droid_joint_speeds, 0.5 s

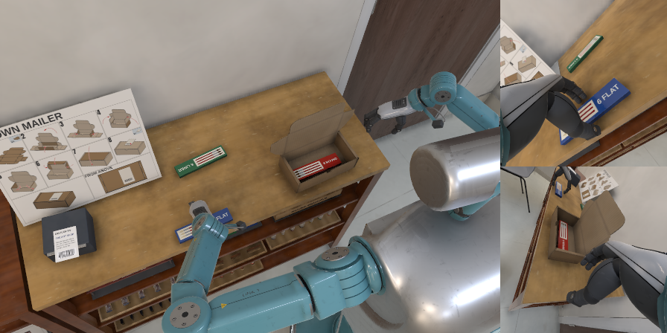R joints 45 46 -29 118 72 -81 -11, 462 -188 921, 0 0 -100, 52 85 0, 62, tips 15 8 124, 21 86 125, 4 86 126. L joints 47 89 -69 119 37 -38 61, 427 418 816, 0 0 -100, -100 -5 0, 62, tips 15 -8 124, 21 -85 125, 4 -85 125. Torso joints 265. Base. Camera -40 516 1964, 45 -23 -87, -40 -91 3

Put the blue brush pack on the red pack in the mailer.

[0.00, 0.00, 0.00, 0.00, 0.00, 0.00, 0.00, 0.35, 0.000, 0.000, 0.000, 0.000, 0.000, 0.000, 0.000, 0.000, 0.000, -0.01, -0.01, 0.00, -0.01, -0.01, 0.01, 0.01, 0.48, 0.000, -0.011, 0.000, 0.000, 0.012, 0.000, 0.000, 0.009, 0.000, 0.000, 0.000, 0.000, 0.000]
